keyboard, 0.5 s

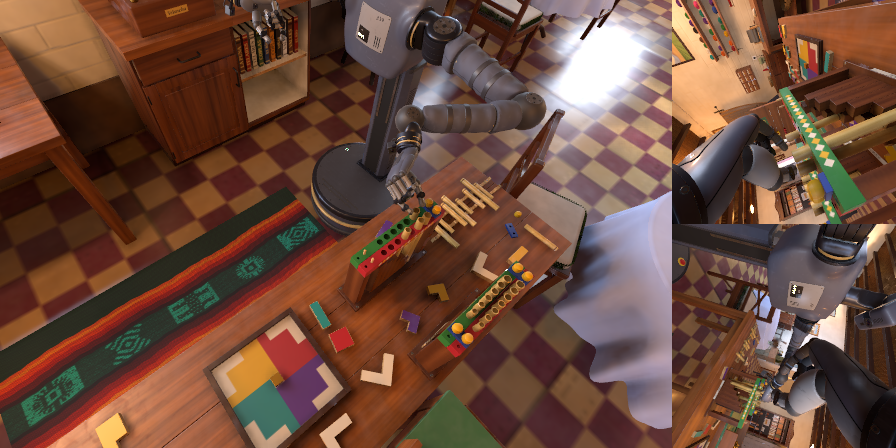R -134 608 1023, 36 44 -82, 92 -2 39, 14, tips 15 27 124, 15 67 125, 6 43 74, -10 40 66, -21 39 60. L 249 699 502, 53 40 -75, 82 0 58, 14, tips 15 -27 125, 15 -67 126, 6 -44 74, -10 -40 66, -21 -39 59. Base. Camera 1730, 7 84 53, 100 -8 0

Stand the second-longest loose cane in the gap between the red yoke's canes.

L> r71
